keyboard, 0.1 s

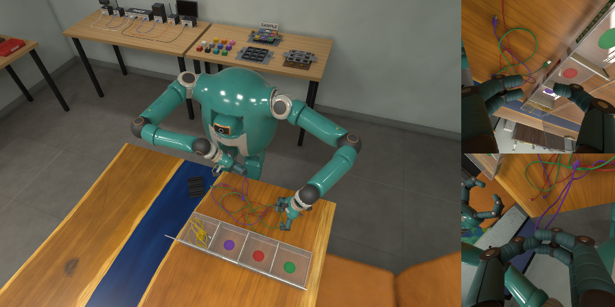R 23 1016 782, 74 66 -8, -38 52 77, 0, tips 0 -6 130, 12 3 131, -12 1 130. L 159 1102 605, -35 93 13, 3 15 -99, 43, tips 0 31 130, 12 -29 131, -12 -29 131. Base. Camera 2017, -3 75 66, 100 4 0

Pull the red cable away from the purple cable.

L> x1
